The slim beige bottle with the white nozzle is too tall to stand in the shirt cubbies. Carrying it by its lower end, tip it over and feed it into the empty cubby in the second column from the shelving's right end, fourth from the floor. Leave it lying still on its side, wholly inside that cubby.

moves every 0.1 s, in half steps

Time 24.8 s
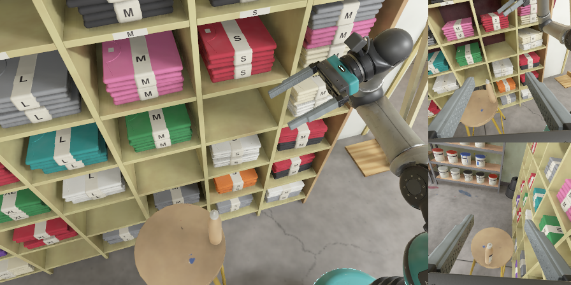C553 R530609356413540472467496594080e601644402 L531617244493527596600506506080e586646184

hold
R491516497
R476538492502498499500
R462564487501496497500
R456582484502494499500
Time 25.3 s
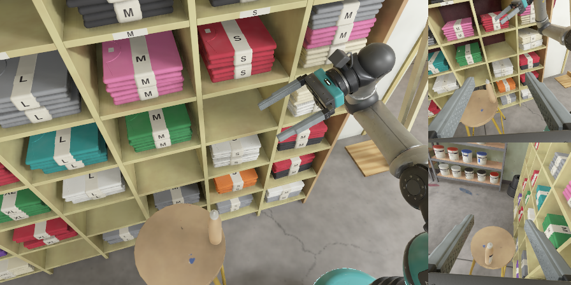C553 R524619354414541470466496594080e600649401 L531617244493527596600506506080e586646184

R457594486502494499500
R459598486502494499500
R463598489502494499500
R467602491501494502500e519580478
R474602493501494502500e525582473
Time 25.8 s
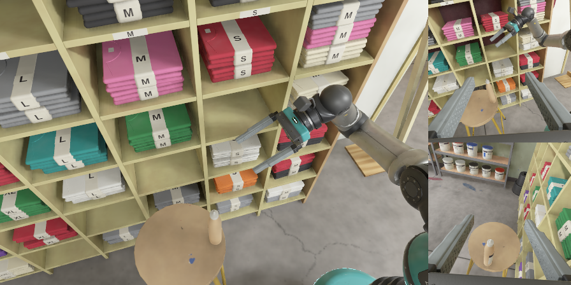C553 R514646351416542466461494592080e601670397 L531617244493527596600506506080e586646184

R479604495501494502500e529580468
R481604496501494502500
R483604497499494503500
R487602499498494501500
R490604499498494501500
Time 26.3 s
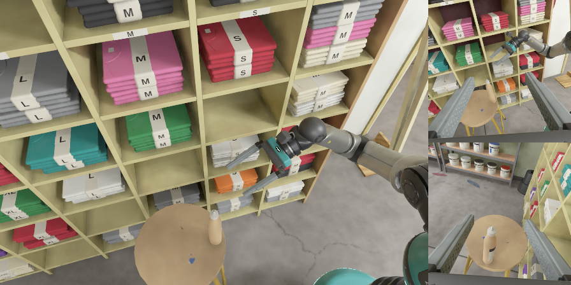C553 R510672350417541462456494590080e611689387 L531617244493527596600506506080e586646184

R493606500498492504500
R496606501498492504500
R497604499497494502500
R499604498495494503500
R500604500495494503500
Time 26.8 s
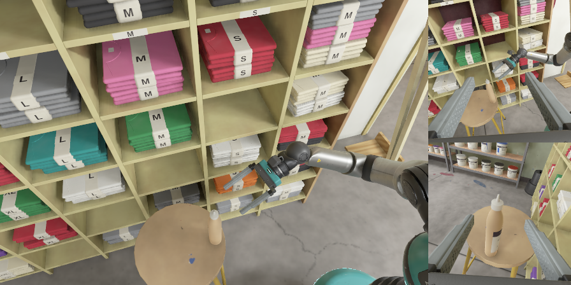C553 R509703350419537455450495586080e622700377 L531617244493527596600506506080e586646184

R503604501495494503500
R504604499495492503500
R504604499492492503500
R503590501492494503500
R503572498494494502500
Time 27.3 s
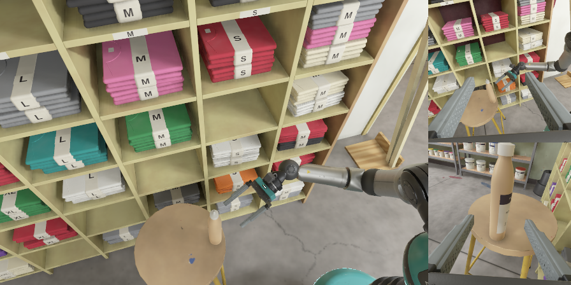C553 R510730350421531448445500583080e624707367 L531617244493527596600506506080e586646184

R503544498
R502518499
R500504500500500500500
hold
hold
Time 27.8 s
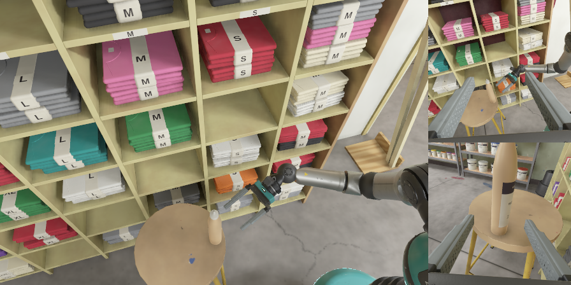C553 R510734350421531446444500583080e623708365 L531617244493527596600506506080e586646184

R492506496
R477518487
R460528474
R449536467
R446534466
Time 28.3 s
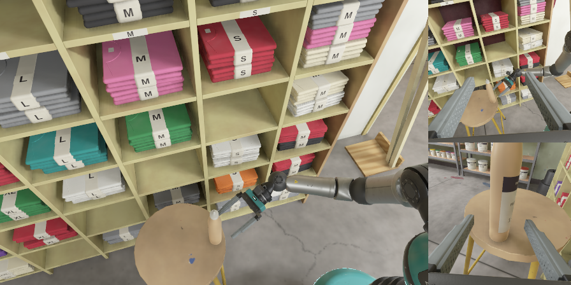C553 R502740344422531446443500582080e615710362 L531617244493527596600506506080e586646184

R447528468
R455518470
R464510476
R477504484
R489502495
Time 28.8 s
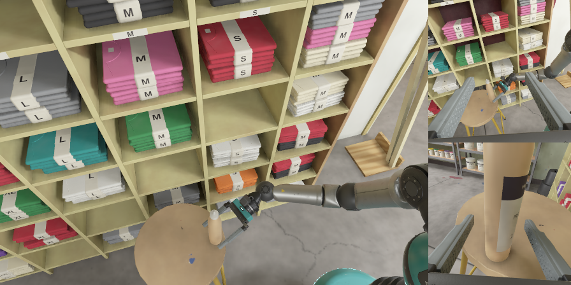C553 R492744337422531446443500582080e604711357 L531617244493527596600506506080e586646184

hold
hold
R500498500500500500460
R500500500500500500460
R500500500500500500460
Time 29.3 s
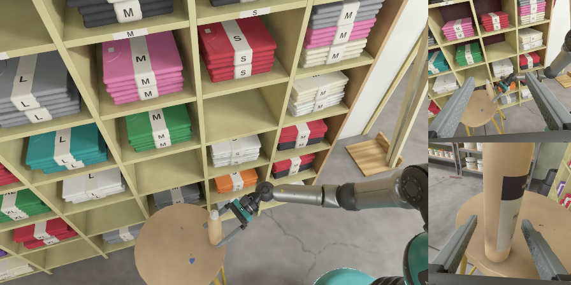C553 R492744338422531446443500582066e604711357 L531617244493527596600506506080e586646184

R500500500500500500460
R500500500500500500460
R500500500500500500460
R500500500500500500460
R500500500500500500490
R500500500500500500490
R500500500500500500490
hold
